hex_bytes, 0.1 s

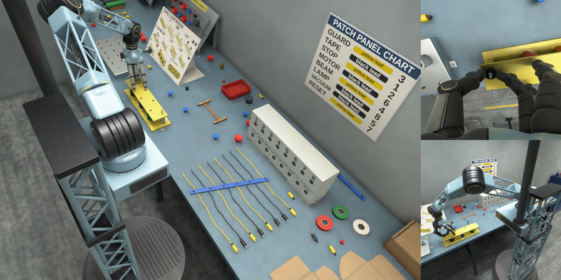R -342 1121 1417, -1 100 0, 34 0 -94, 21, tips 0 -23 175, 30 94 176, 0 21 178, -30 94 176. Base. Camera 1228, 5 76 65, 100 -6 0

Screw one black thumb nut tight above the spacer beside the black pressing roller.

7FF8037F18108067AEF638007CC81A80080080080084C826800800800800800800
